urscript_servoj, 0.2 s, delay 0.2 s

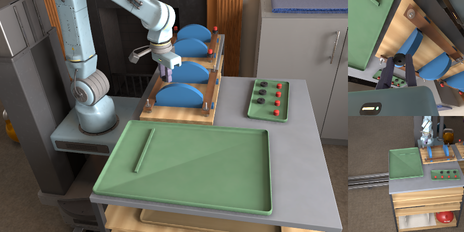R joints 13 -3 2 121 -21 74 -81, 373 -62 151, 0 0 -100, -76 65 0, 25. Torso joints 239. Base. Camera 638 -971 654, -21 79 -58, 98 21 -6
servoj([0.2291, -0.0600, 0.0327, 2.1098, -0.3582, 1.2868, -1.4139])
rq_move(167)
set_torso([0.239])
set_base([0.000, 0.000, 0.0000])

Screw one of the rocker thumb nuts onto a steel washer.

servoj([0.2374, -0.1595, -0.0156, 2.2463, -0.3479, 1.2479, -1.6581])
rq_move(253)
